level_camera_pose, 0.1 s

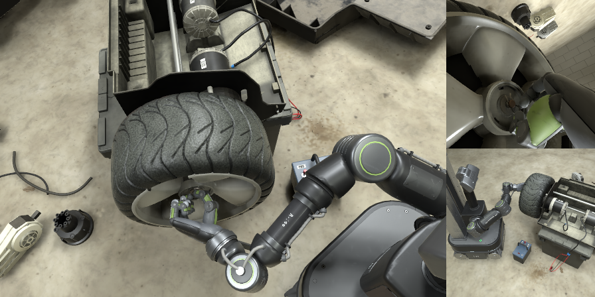R -140 697 274, -12 -11 99, -93 36 -7, 2, tips 19 36 99, 22 58 96, 7 50 65, -12 47 58, -26 45 54. Camera 1119, -9 88 47, 99 10 0
R465674318488489599407536493002t500500500i500500500m500500500r500500500l500500500

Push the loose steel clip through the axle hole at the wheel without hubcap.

R465674318488489599407536493000t501504497i500498499
